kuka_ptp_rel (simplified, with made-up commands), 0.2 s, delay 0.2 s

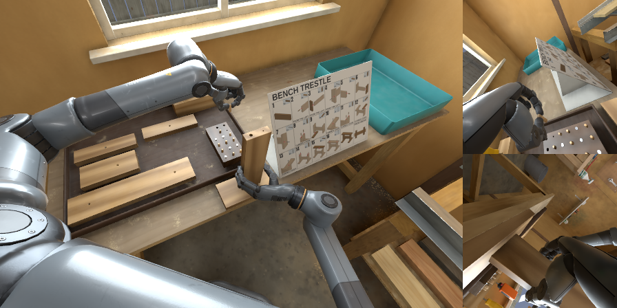R joints -3 12 -26 86 -71 56 -16, 469 59 952, 74 67 1, -67 74 -1, 63, tips 17 8 124, 27 87 125, 6 88 124, -16 88 121. L joints 39 62 -41 112 61 -58 18, 611 173 1054, 4 -2 -100, -83 56 -4, 0, tips 17 -36 107, 25 -54 109, 6 -45 65, -13 -42 58. Torso joints 752. Base. Camera 120 21 1498, 57 17 -80, 29 -96 0

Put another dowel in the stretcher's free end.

R: PTP_REL {A1 -0.03, A2 -0.07, A3 0.00, A4 -0.21, A5 0.05, A6 0.06, A7 -0.25}
R: GRIP(48.4)
R: SET_index({index_x 0.0, index_y 0.9, index_z 0.0})
R: SET_ring({ring_x -1.0, ring_y 0.0, ring_z 0.0})
L: PTP_REL {A1 1.40, A2 2.57, A3 2.36, A4 7.48, A5 1.39, A6 -3.57, A7 5.74}
L: SET_thumb({thumb_x -0.5, thumb_y -1.6, thumb_z -0.2})
SET_torso({t1 1.4})
